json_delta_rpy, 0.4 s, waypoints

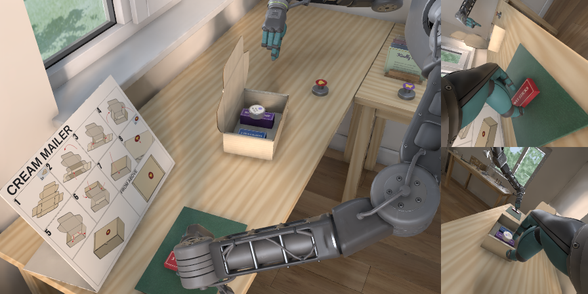R 408 -203 155, 1 34 -94, 11 93 34, 16, tips 15 25 125, 16 68 125, 6 44 74, -10 41 66. L 524 485 31, 49 -10 -87, 19 98 -1, 28, tips 15 -17 124, 15 -77 125, 6 -44 74, -10 -40 66. Base. Camera 319 1049 873, 16 -74 -66, -98 -19 -2

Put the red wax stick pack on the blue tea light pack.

{"right": {"position": {"x": -0.3, "y": 0.2, "z": -0.1}, "thumb": {"thumb_x": 0.4, "thumb_y": -0.2, "thumb_z": -0.1}, "index": {"index_x": -0.5, "index_y": -0.1, "index_z": 0.7}, "middle": {"middle_x": -0.1, "middle_y": -0.1, "middle_z": -0.5}, "ring": {"ring_x": 0.0, "ring_y": 0.0, "ring_z": 0.1}}, "left": {"position": {"x": -0.3, "y": 0.9, "z": -17.7}, "rotation": {"roll": 0.1, "pitch": 0.0, "yaw": 0.0}, "grip": 0.31, "thumb": {"thumb_x": 0.0, "thumb_y": 1.0, "thumb_z": 0.0}, "index": {"index_x": 0.0, "index_y": -1.0, "index_z": 0.0}, "middle": {"middle_x": 0.0, "middle_y": 0.0, "middle_z": 1.0}, "ring": {"ring_x": 0.0, "ring_y": 0.0, "ring_z": 1.0}}, "base": {"forward": -0.2, "left": -0.1, "turn_left": 0.0}}
